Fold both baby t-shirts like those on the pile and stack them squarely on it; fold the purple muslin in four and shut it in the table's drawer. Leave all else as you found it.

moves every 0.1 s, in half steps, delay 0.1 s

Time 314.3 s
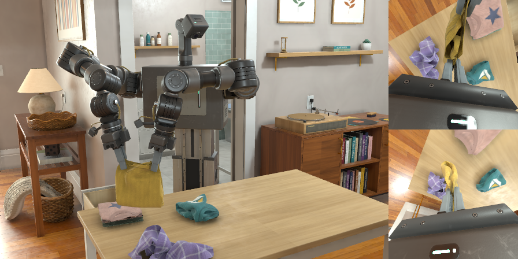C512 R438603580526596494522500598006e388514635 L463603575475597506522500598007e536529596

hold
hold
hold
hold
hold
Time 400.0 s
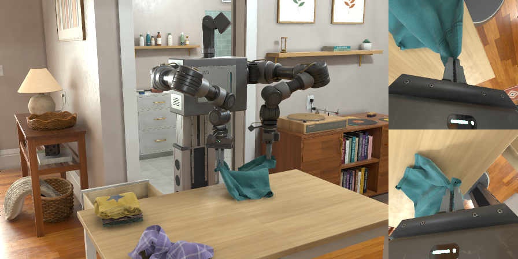C512 R524634682500600500404500529006e491537640 L583634710500600499532500595003e637538716

hold
R500500500
hold
hold
L498500501500498500500
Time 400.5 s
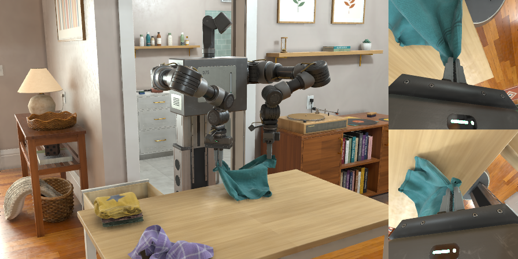C512 R523634681500600500405500530006e489537639 L584634710500600500531500595003e637538716

hold
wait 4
L500498500
R499496498500504500500 L503494501500496500500
R499490498500508500500 L504490500500492500500
R498488497500510500500 L505488501500490500500
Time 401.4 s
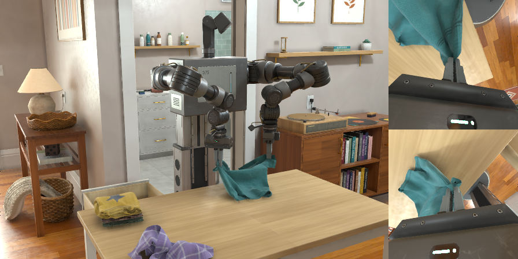C512 R523633681500600500405500531006e489536639 L584633710500600500530500596003e637537716

R496488498500510500500 L505488501500490500500
R496488498500510500500 L505488501500490500500
R498488497500510500500 L504488500500490500500
R497488495500510500500 L504488500500490500500
R497488495500510500500 L504488500500488500500
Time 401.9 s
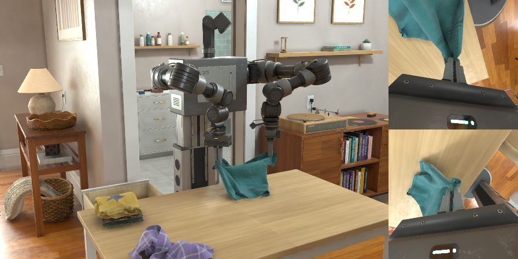C512 R522630680500600500408500539006e487534639 L585631710500600500522500598003e638535718

R497488495500510500500 L505488501500488500500
R498490497500512500500 L505488501500488500500
R498490497500512500500 L505488501500490500500
R495488496500510500500 L505490501501490502500
R495488496500510500500 L505490501501490502500
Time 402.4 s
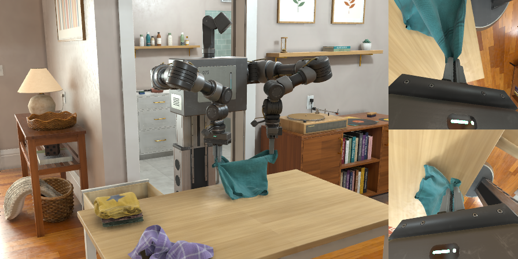C512 R521628679500600500412500548006e486531639 L586628710500600500512500599003e640532719

R497488495500510500500 L505490501500488500500
R497490495500512500500 L505488501500488500500
R496490493500510500500 L505488501500488500500
R494490494500510500500 L504488500500490500500
R497488495500510500500 L504488500500490500500
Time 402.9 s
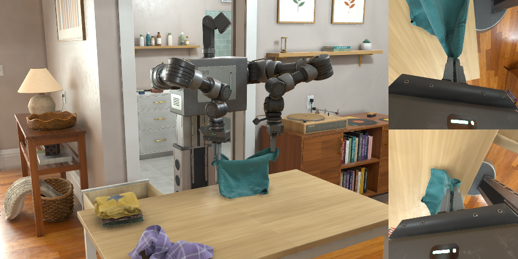C512 R520625678500600500417500555005e483529638 L588625710499600500503500600003e642530721

R497488495500512500500 L505490501500488500500
R497490495500512500500 L505490501500488500500
R496490493500512500500 L505490501500488500500
R494490494500510500500 L507488500502488499500
R494490494500510500500 L507490500502488499500
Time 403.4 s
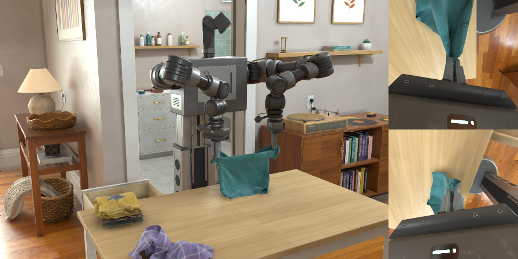C512 R520622676500600500422500563005e481527638 L589623711500600500494500600003e643528722

R494490494501512502500 L507490500500488500500
R496490493501512502500 L505490501500490500500
R496490493500512500500 L505490501500488500500
R494490494500512500500 L507490500500488500500
R493490492500510500500 L507490500500488500500
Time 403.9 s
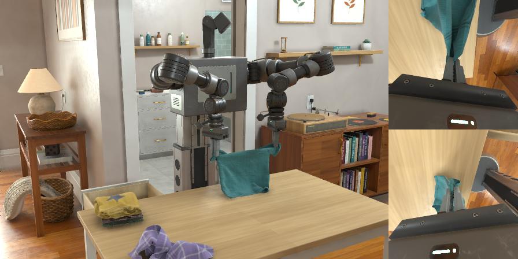C512 R519620675500600500429500570005e478525638 L591620711500600500484500599003e644526724

R493490492500510500500 L505490501500488500500
R494490494500512500500 L505490501500488500500
R494492494500512500500 L507492500500488500500
R495492491500512500500 L507492500500490500500
R495490491498512501500 L507492500500490500500
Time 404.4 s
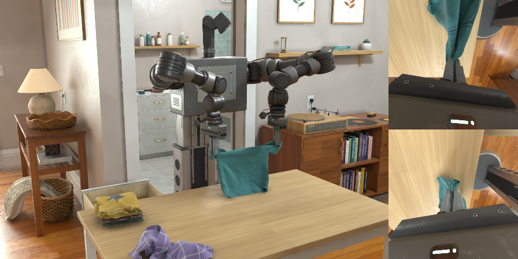C512 R517618673500600500436500577005e475523638 L592618711499600500474500597003e645524726

R495490491498512501500 L506490499502488499500e503484505
R493490492500510500500 L507490500502488499500e500484504
R493492492500510500500 L507492500499488498500
R493492492500512500495 L505492501499488498500
R493492492500512500500 L506492499500488500500
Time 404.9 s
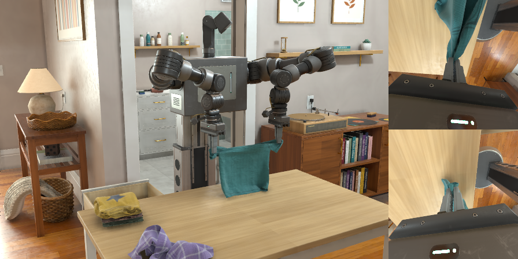C512 R516615671500600500443500582005e472521638 L594616711500600500465500594003e646521728

R493492492500510500500 L507492500500488500500
R493492492500510500500 L507492500500490500500
R493492492500510500500e490486503 L505492501500490500500
R496494493500510500500 L504494500500490500500
R497496495 L503496501
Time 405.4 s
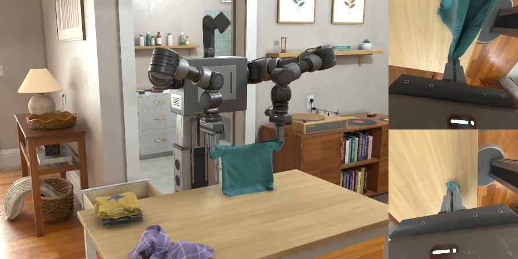C512 R514614669500600500451500587003e469519638 L595614711500600500457500590003e647520730

hold
R499498498500502500500
hold
hold
hold
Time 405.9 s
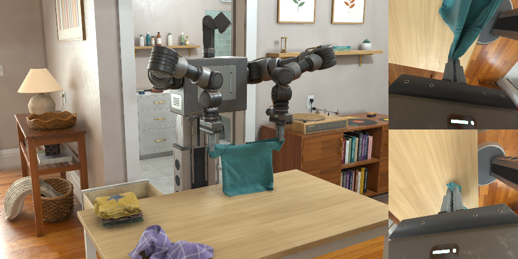C512 R514613668500600500454500589003e468518638 L596613711500600500454500589003e648520730

hold
hold
hold
hold
R500494500 L502492499
R501484497502500499500 L502484496499498503500
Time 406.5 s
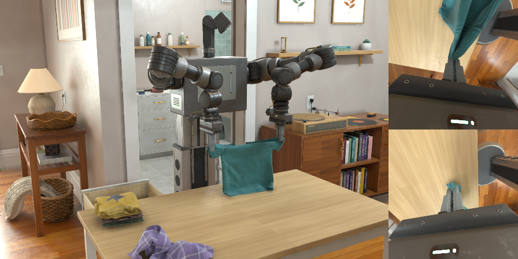C512 R514613668500600500454500589003e468518638 L596613711500600500454500589003e648520730

R503468493502500496500 L505468492499498505500
R506456490505500492500 L506456490496500509500
R510446485506500490500 L507444484494500510500
R511440479506500487500 L510440478494500510500
R513440476506500487500 L511440472494500510500
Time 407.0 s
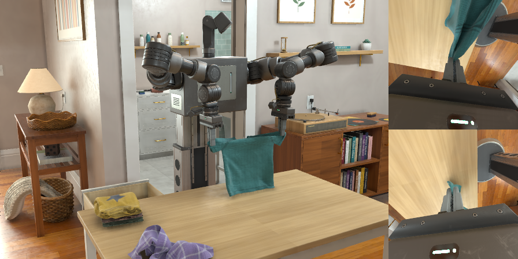C512 R515605666505600503454500589003e461513639 L597605708494600497454500589003e651515737

R515444470506500487500 L512444470496500512500
R517450469506502490500 L516450467494500510500e512476535
R517454466505502492500 L517454466496500509500
R520456463 L520456460
R523456456 L521456457
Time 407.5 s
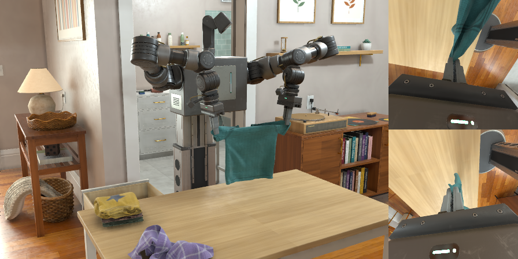C512 R519592659514599508455499589003e451508641 L600592701486599493454500589003e655509746

R524458451e512472509 L524458451
R527462447e517474509 L527462447
R527468444e520480507 L527468444
R529474443e525486504 L527474444
R529484443 L529484443
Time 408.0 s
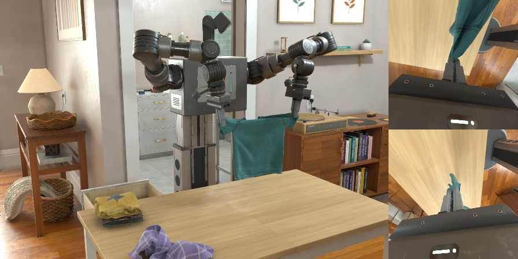C512 R525582647515598509454499589003e454503643 L606582689484599493455499589003e651504744

R530492440497500499500 L531494439e476486475
R533500434 L533502434e468482470
R536504427 L536504427497498499500e467488464
R533508431 L535506430
R530512440 L531510442
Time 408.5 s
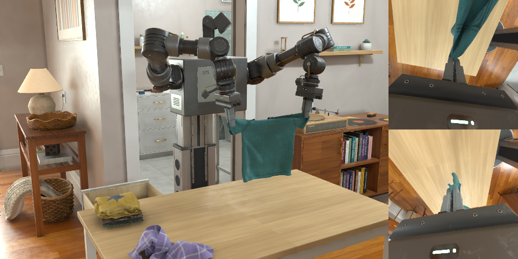C512 R534580630515599508454500589003e466503643 L615580672484598493454499589003e643501734

R520516463 L520516463
R508522486 L506524487
R494538510 L494540510
R488554526 L488552526
R483562534 L484562533
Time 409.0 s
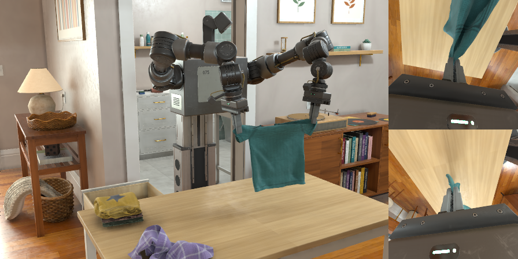C512 R537587625515599508454500589003e468508641 L618587666485599492454500589003e644507732

R481562535 L482562536
R482556536e475528489 L482558536500500500500
R480552537e479524492 L481550539
R479546543499500498500 L479546543497500499500
R477544544497500499500 L478542546
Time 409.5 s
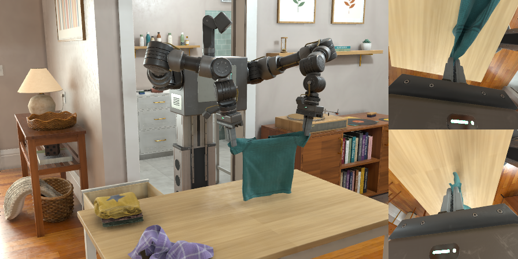C512 R533600633515599507454500589003e464514638 L614600674485599492454500589003e649513734

R477542547497500499500 L478542546
R476542545 L477542544499500498500
R476542545499500498500 L477544547499500498500
R477542544 L477542547
R477542544497500499500 L478542546497500499500
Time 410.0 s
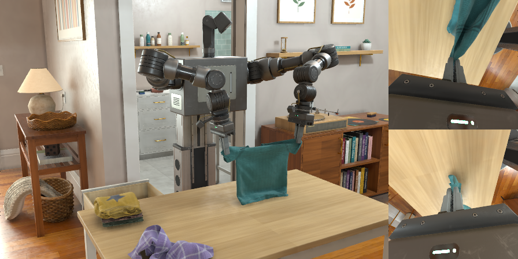C512 R527611644516599506454502589003e458521637 L608611685486599490454502589003e653520737

R477542547 L478542546
R477542547e492526495 L478542546
R477542547e492524495 L477542547
R477540544499500498500e496526498 L477540547
R476540545e496532498 L477540547
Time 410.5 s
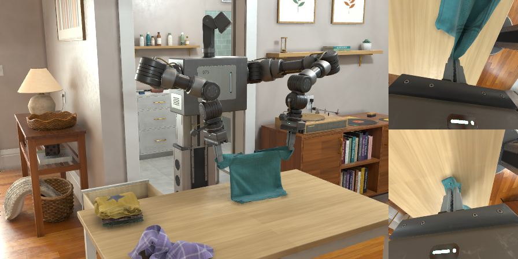C512 R522621655516599504454504589003e457528636 L603621696486598489454504589003e655528738

R477540547e498534497 L478538546499500498500
R477540547e505532497 L477540547
R477538547499500498500 L477540547
R475538548 L475540548498500501500
R475538548 L476538549
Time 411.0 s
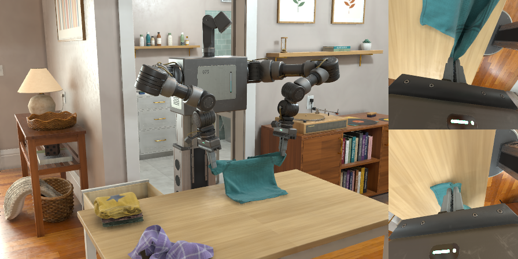C512 R516631666517598504454505589003e457536635 L597631707487598488455504589003e656535737

R476538549498500501500 L476536549497498499500
R476536549497500499500 L476534549
R474536550 L476536549499500498500e491538485
R473536549 L476536549e485538483
R475536548 L476536549499500498500
